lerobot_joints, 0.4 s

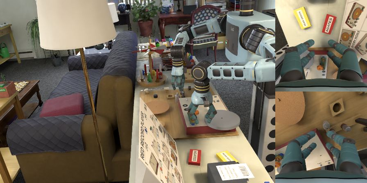R joints 69 41 -88 116 -109 86 10, 388 -105 129, -1 0 -100, -42 -91 1, 27, tips 18 -22 131, 19 22 131, -19 21 131, -19 -21 131. L joints 113 94 -124 130 -99 82 37, 344 359 179, -1 0 -100, 100 0 -1, 34, tips 18 25 131, 19 -25 131, -19 -25 131, -19 25 131. Torso joints 754. Base. Camera 548 1321 772, 6 -91 -42, -100 -2 -10
{"right_j1.pos": 69.0, "right_j2.pos": 41.4, "right_j3.pos": -88.5, "right_j4.pos": 116.4, "right_j5.pos": -109.5, "right_j6.pos": 85.8, "right_j7.pos": 10.5, "right_grip.pos": 24, "right_thumb_x.pos": 18.5, "right_thumb_y.pos": -21.8, "right_thumb_z.pos": 131.3, "right_index_x.pos": 18.6, "right_index_y.pos": 21.7, "right_index_z.pos": 131.3, "right_middle_x.pos": -18.6, "right_middle_y.pos": 21.2, "right_middle_z.pos": 131.3, "right_ring_x.pos": -18.6, "right_ring_y.pos": -21.4, "right_ring_z.pos": 131.4, "left_j1.pos": 112.5, "left_j2.pos": 94.2, "left_j3.pos": -124.0, "left_j4.pos": 129.7, "left_j5.pos": -98.6, "left_j6.pos": 82.3, "left_j7.pos": 36.6, "left_grip.pos": 30, "left_thumb_x.pos": 18.5, "left_thumb_y.pos": 25.0, "left_thumb_z.pos": 131.1, "left_index_x.pos": 18.6, "left_index_y.pos": -24.8, "left_index_z.pos": 130.8, "left_middle_x.pos": -18.6, "left_middle_y.pos": -25.5, "left_middle_z.pos": 130.9, "left_ring_x.pos": -18.6, "left_ring_y.pos": 25.4, "left_ring_z.pos": 131.0, "t1.pos": 754.2, "forward.pos": 0.0, "left.pos": 0.0, "turn_left.pos": 0.0}

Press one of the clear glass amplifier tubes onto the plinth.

{"right_j1.pos": 69.1, "right_j2.pos": 40.1, "right_j3.pos": -88.5, "right_j4.pos": 114.4, "right_j5.pos": -109.1, "right_j6.pos": 85.9, "right_j7.pos": 9.8, "right_grip.pos": 24, "right_thumb_x.pos": 18.5, "right_thumb_y.pos": -22.1, "right_thumb_z.pos": 131.2, "right_index_x.pos": 18.6, "right_index_y.pos": 21.8, "right_index_z.pos": 131.2, "right_middle_x.pos": -18.6, "right_middle_y.pos": 21.3, "right_middle_z.pos": 131.2, "right_ring_x.pos": -18.6, "right_ring_y.pos": -21.5, "right_ring_z.pos": 131.3, "left_j1.pos": 112.3, "left_j2.pos": 93.0, "left_j3.pos": -124.4, "left_j4.pos": 127.7, "left_j5.pos": -98.0, "left_j6.pos": 81.4, "left_j7.pos": 35.7, "left_grip.pos": 30, "left_thumb_x.pos": 18.5, "left_thumb_y.pos": 25.1, "left_thumb_z.pos": 130.8, "left_index_x.pos": 18.6, "left_index_y.pos": -24.8, "left_index_z.pos": 130.7, "left_middle_x.pos": -18.6, "left_middle_y.pos": -25.2, "left_middle_z.pos": 130.8, "left_ring_x.pos": -18.6, "left_ring_y.pos": 25.3, "left_ring_z.pos": 130.9, "t1.pos": 754.2, "forward.pos": -47.4, "left.pos": -33.5, "turn_left.pos": -0.2}
